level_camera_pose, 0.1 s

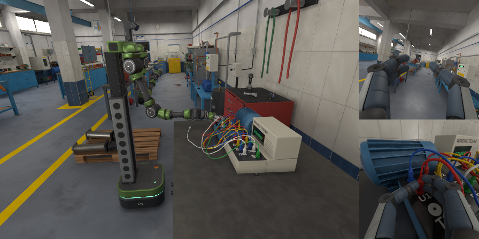R 329 493 1277, 87 13 -48, -46 -13 -88, 5, tips 0 -8 143, 12 13 146, -12 14 146. L -295 203 2400, -24 -42 88, 97 -11 21, 40, tips 0 29 146, 12 -28 147, -12 -28 146. Base. Camera 1531, -1 35 94, 100 3 0
R582623569587513452454487412005t500500500i500500500m500500500 L426551850476458588597489521040t500500500i500500500m500500500 B500500500

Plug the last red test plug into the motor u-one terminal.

R582627569587515452454487412000t500523486i500478490m500479490 L427551850476458588597489521040
